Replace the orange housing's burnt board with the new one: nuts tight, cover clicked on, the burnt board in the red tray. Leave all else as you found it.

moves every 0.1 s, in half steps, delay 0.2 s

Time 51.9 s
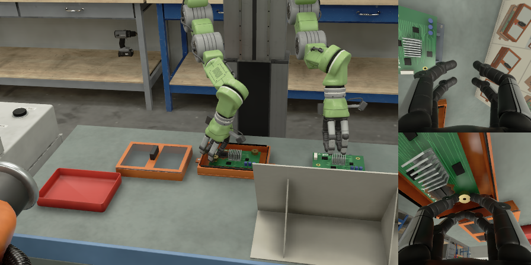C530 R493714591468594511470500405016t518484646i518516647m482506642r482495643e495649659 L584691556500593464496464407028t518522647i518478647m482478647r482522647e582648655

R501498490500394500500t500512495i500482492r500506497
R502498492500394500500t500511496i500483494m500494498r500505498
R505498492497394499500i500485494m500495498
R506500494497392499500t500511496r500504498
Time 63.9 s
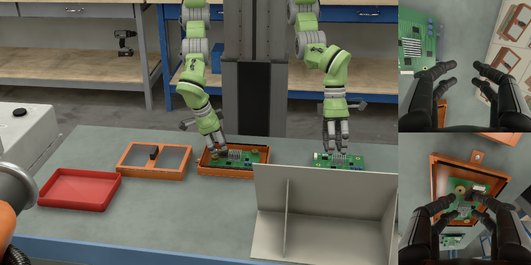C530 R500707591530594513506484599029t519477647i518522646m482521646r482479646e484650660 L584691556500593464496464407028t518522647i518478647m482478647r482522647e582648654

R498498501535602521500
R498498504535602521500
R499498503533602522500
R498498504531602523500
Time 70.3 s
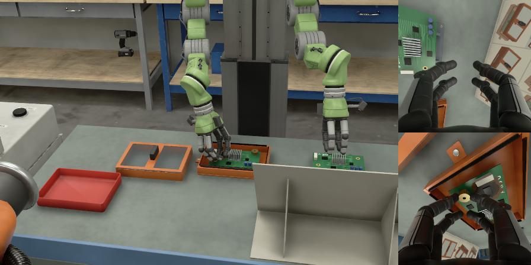C530 R500713588529594482551500586017t519484647i518517647m482510644r482491644e484658676 L584691556500593464496464407028t518522647i518478647m482478647r482522647e582648654

R503498512500404500500t500510496i500489496m500499499r500501499
R500498512500418500500t500508497i500491497m500502501r500498501
R499498510501436502500
R500496507501456502500i500489496m500500501
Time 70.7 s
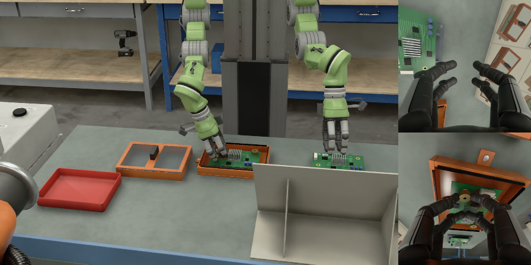C530 R500713590534594505484501599016t519485647i518517647m482508643r482493643e483655665 L584691556500593464496464407028t518522647i518478647m482478647r482522647e582648654

R499490506500478500500
R500482504500492500500i500490496m500500499
R500474504t500507498i500491497m500501500
R499470503m500502501r500498501
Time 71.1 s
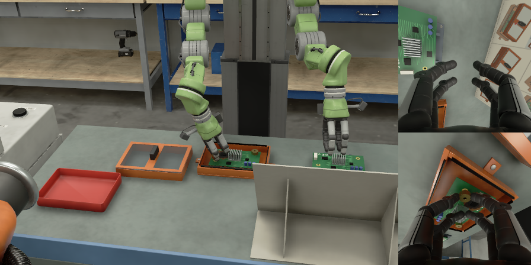C530 R500711591532594512464500593017t519485647i518517647m482508644r482492644e484653661 L584691556500593464496464407028t518522647i518478647m482478647r482522647e582648654

R498468501m500502501
R498472501
R498482501t500505498i500493498m500502501r500498501
Ri500494498m500503501r500497501
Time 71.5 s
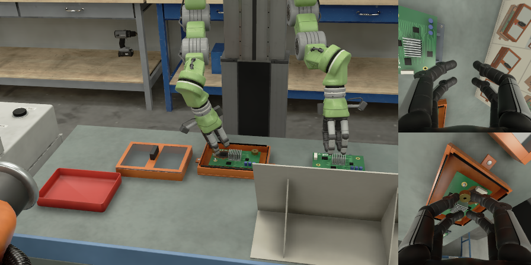C530 R500705591532594512464500593017t519485647i518518647m482510644r482491644e484651661 L584691556500593464496464407028t518522647i518478647m482478647r482522647e582648654

Rt500504499i500495499m500504501r500496501
Ri500496499m500504501r500496501
R500498500500502500500t500505498i500494498m500501500r500499500
R495498482500512500500i500492497m500499499r500501499
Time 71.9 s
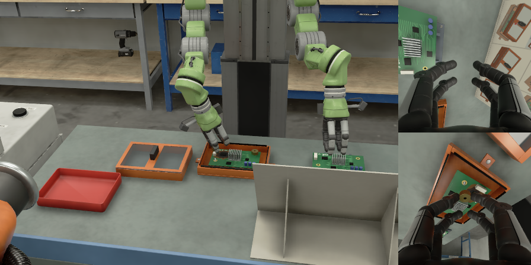C530 R500704591532594512464500593018t519485647i518518647m482514645r482487645e483650661 L584691556500593464496464407028t518522647i518478647m482478647r482522647e582648654

R492498458500522500500
R487498428498536501500t500506498i500490497m500497499r500504499
R483498406498548501500t500510496i500486495m500493497r500507497
R479500397498554501500t500513495i500482493m500490496r500510496
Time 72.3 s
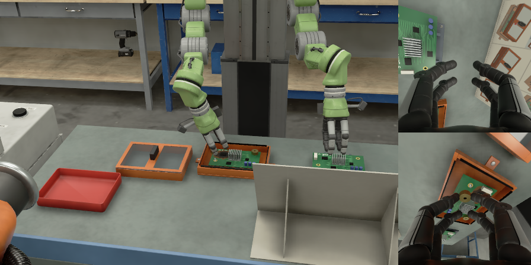C530 R499704582533594508479500598017t519485647i518518647m482513645r482488645e482649655 L584691556500593464496464407028t518522647i518478647m482478647r482522647e582648654

R478506400498554501500t500512495i500483493m500492497
R484532427497542499500t500510496i500485494m500497499r500503499
R491556456497526499500t500509496i500487495m500500501r500500501
R496558483497512499500t500508497i500489496m500502501r500498501
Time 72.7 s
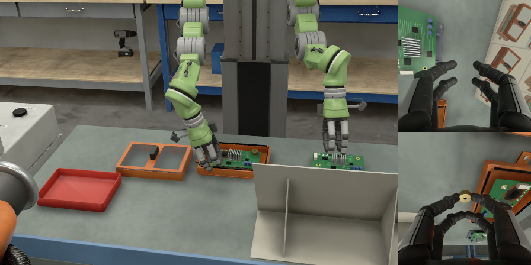C530 R495710561534594496516498599016t519485647i518517647m482507643r482494643e480643641 L584691556500593464496464407028t518522647i518478647m482478647r482522647e582648654

R500542496t500507498i500490497m500502501r500498501
R499532503t500506498i500491497m500503501r500497501
R499524503i500492498m500503501r500497501
R501512502t500505498i500493498m500504501r500496501
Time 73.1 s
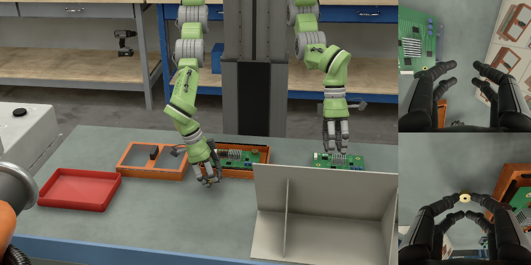C530 R494718560534594495519499598017t519485647i518518647m482509644r482492644e480644639 L584691556500593464496464407028t518522647i518478647m482478647r482522647e582648655

Ri500494498r500497501
Ri500493498
Rt500507497i500489496m500497499r500503499
Rt500507498i500490497m500496499r500504499
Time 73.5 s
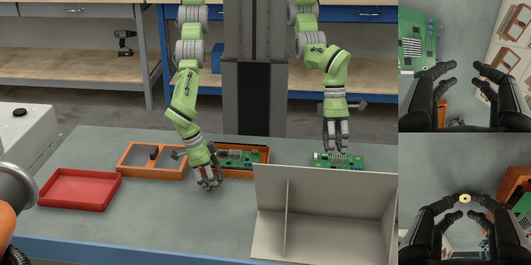C530 R494719559534594494519500598017t519485647i518518647m482513645r482488645e480645639 L584691556500593464496464407028t518522647i518478647m482478647r482522647e582648654

Rt500502499i500497499m500499499r500501499
Rt500499500i500501500m500502500r500498500
R499500503t500498500i500502500m500504501r500496501
Rt500498500i500502500m500505501r500495501
Rt500497500i500503500m500504501r500496501
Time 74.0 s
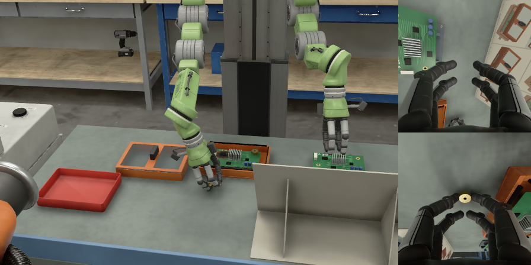C530 R495720559534594494519500598019t519484647i518519647m482511644r482490644e480645639 L584691556500593464496464407028t518522647i518478647m482478647r482522647e582648654

Rt500493500i500506500m500507501r500493501
Rt500491500i500508500m500508501r500492501
Rt500491500i500508500m500507501r500492501
Rm500505501r500494501
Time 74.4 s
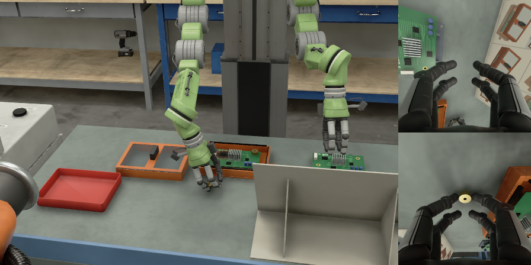C530 R495720559534594494519500598027t519480647i518522647m482517645r482484645e480645639 L584691556500593464496464407028t518522647i518478647m482478647r482522647e582648654

R499494503
R499476503t500501500i500499500m500502501
R499452503500502500500t500505499i500493499m500494499r500506499 L498498504500502500500
R498424504501508502500t500514496i500480494m500482494r500518494 L484500515504506500500
